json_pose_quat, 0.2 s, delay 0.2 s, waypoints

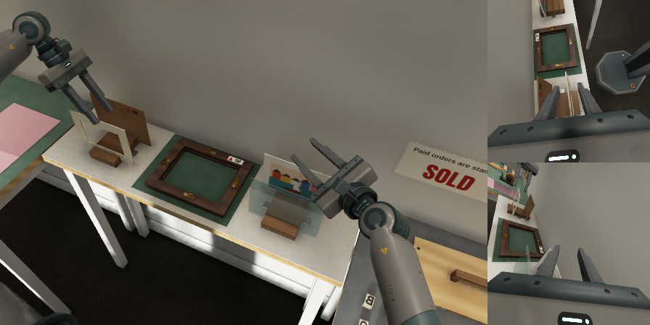R 671 -313 265, 62 75 -23, 74 -47 48, 46. L 620 257 197, 0 -50 -87, -100 0 0, 46. Base. Camera 89 -418 897, 59 27 -76, 43 -90 2
{"right": {"position": [0.671, -0.313, 0.265], "rotation": [0.111, -0.603, -0.503, -0.609], "gripper": 0.046}, "left": {"position": [0.620, 0.257, 0.197], "rotation": [0.184, 0.685, -0.681, 0.183], "gripper": 0.046}, "base": [0.000, 0.000, 0.000]}

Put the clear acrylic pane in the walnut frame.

{"right": {"position": [0.654, -0.290, 0.242], "rotation": [0.161, -0.641, -0.609, -0.438]}, "left": {"position": [0.619, 0.257, 0.198], "rotation": [0.186, 0.684, -0.680, 0.184]}, "base": [0.000, 0.001, 0.000]}
